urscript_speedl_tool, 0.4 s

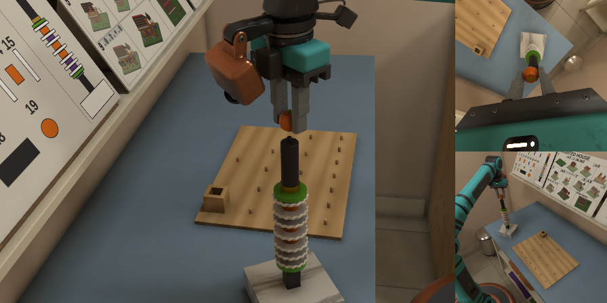R 61 388 716, 0 100 1, 58 0 -81, 30. Camera 1564, -4 52 85, 100 7 0

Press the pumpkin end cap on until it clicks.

speedl(in_tool([-0.003, 0.003, -0.001, 0.00, 0.00, 0.00]), a=5)
rq_move(209)
